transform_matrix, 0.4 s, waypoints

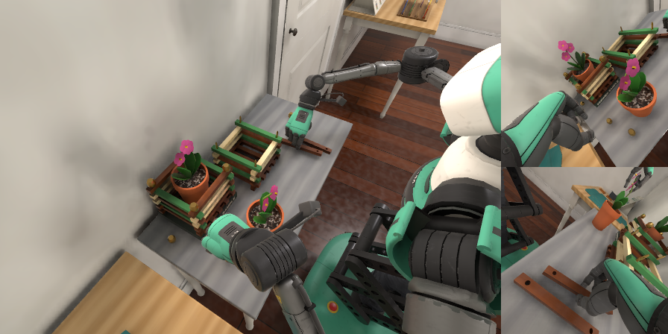R 487 -102 823, 0 0 -100, -17 98 0, 3, tips 15 33 124, 16 59 125, 7 44 68, -9 40 60, -21 40 54. L 382 380 1002, 0 0 -100, -98 17 0, 11, tips 15 -28 124, 15 -66 126, 6 -43 74, -10 -40 66, -21 -39 60. Base. Camera 242 513 1514, 37 -49 -79, -80 -60 0
right matrix: -0.985 -0.174 -0.002 0.487 -0.174 0.985 0.004 -0.102 0.001 0.005 -1.000 0.823; gripper: 0.003; thumb: 0.015 0.033 0.124; index: 0.016 0.059 0.125; middle: 0.007 0.044 0.068; ring: -0.009 0.040 0.060; little: -0.021 0.040 0.054
left matrix: -0.175 -0.985 -0.002 0.382 -0.985 0.175 -0.001 0.380 0.002 0.001 -1.000 1.002; gripper: 0.011; thumb: 0.015 -0.028 0.124; index: 0.015 -0.066 0.126; middle: 0.006 -0.043 0.074; ring: -0.010 -0.040 0.066; little: -0.021 -0.039 0.060
base: 0.000 0.000 0.000

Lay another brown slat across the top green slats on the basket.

right matrix: -1.000 -0.029 -0.001 0.487 -0.029 1.000 0.005 -0.102 0.001 0.005 -1.000 0.875; gripper: 0.000; thumb: 0.017 0.051 0.118; index: 0.019 0.042 0.118; middle: 0.007 0.044 0.064; ring: -0.009 0.041 0.057; little: -0.021 0.041 0.051
left matrix: -0.175 -0.985 -0.002 0.382 -0.985 0.175 -0.001 0.381 0.001 0.001 -1.000 1.002; gripper: 0.012; thumb: 0.015 -0.029 0.124; index: 0.015 -0.065 0.125
